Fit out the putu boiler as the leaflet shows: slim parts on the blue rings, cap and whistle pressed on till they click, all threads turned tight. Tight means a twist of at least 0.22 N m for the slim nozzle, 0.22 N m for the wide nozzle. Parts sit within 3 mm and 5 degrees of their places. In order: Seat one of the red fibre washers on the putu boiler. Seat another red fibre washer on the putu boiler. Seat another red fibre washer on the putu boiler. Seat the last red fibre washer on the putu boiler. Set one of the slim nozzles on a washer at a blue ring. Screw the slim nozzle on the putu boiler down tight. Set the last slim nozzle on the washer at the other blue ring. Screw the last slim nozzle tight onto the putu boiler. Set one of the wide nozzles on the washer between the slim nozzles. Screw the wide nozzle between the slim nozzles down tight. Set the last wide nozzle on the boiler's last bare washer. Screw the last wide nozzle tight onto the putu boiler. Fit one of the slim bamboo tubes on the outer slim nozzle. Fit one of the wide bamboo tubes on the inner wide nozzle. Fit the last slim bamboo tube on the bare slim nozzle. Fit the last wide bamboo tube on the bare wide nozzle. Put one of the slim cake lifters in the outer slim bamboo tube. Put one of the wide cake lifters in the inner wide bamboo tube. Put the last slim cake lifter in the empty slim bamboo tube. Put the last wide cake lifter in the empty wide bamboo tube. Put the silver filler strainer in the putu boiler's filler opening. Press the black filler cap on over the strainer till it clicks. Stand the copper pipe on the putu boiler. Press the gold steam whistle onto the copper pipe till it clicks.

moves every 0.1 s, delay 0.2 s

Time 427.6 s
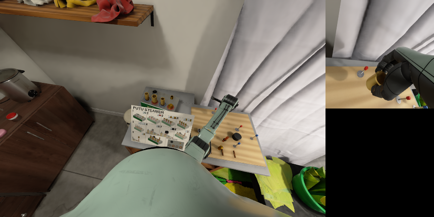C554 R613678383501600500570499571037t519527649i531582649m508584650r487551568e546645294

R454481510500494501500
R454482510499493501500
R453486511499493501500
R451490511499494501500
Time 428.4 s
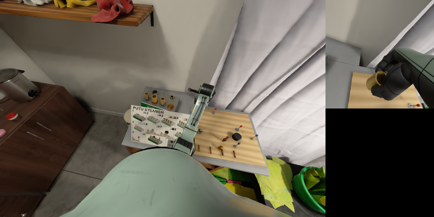C554 R570664390501600500556499583037t519527649i531582649m508584650r487551567e529650295

R450503509499493501500
R450505509500493501500
R451507508500494501500
R452510507500494501500
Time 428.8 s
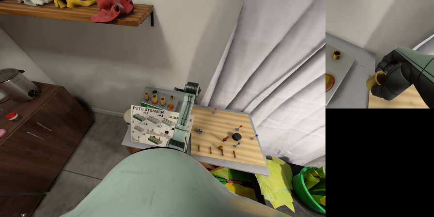C554 R547664394501600500547500588037t519527649i531582649m508584650r487551567e520652295

R457512506500494501500
R465512505500495501500
R474510504500497501500
R483508503500498500500
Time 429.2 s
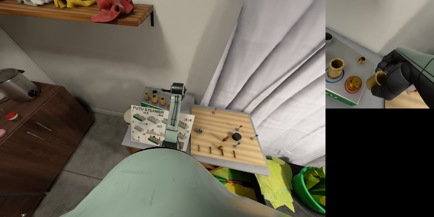C554 R526668397500600500539500592037t519527649i531582649m508584650r487551567e513654293

R491505502500498500500
R497503501500499501500
hold
hold
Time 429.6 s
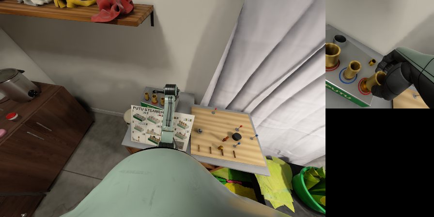C554 R519671397501600500536500593037t519527649i531582649m508584650r487551567e511655292

hold
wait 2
R501500500
hold
hold
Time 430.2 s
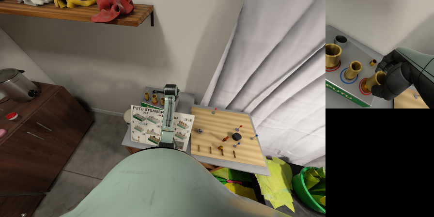C554 R519671397500600500537500593037t519527649i531582649m508584650r487551567e511655292

hold
R500504501
R500507502
R500508502
R501508501
